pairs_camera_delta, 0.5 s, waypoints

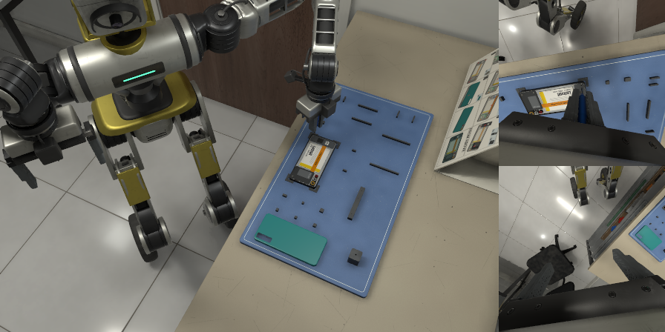R -319 4 824, 4 55 83, 92 -35 19, 110. L 175 -109 1247, 4 55 84, 76 -56 33, 12. Base. Camera 1059, -4 -55 -83

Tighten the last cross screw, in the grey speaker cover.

R: position x=+0 y=+0 z=+0 | L: position x=+10 y=+4 z=-3 rotation rx=-2.2 ry=-30.5 rz=-46.5 grip=-3 | base forward=+0 left=+0 turn_left=+0.0
